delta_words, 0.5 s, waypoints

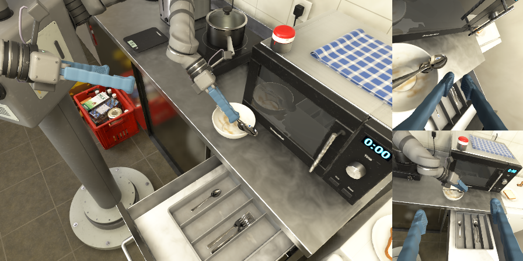R -178 377 442, 76 54 37, 61 -36 -71, 124. L 108 604 532, 61 62 -50, -10 -56 -82, 15. Camera 1660, -1 79 62, 100 1 0

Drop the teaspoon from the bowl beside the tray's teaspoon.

R right 0 tipaway 0 L right 7 down 2 away 61 tipaway 10 cw 19 tipright 13
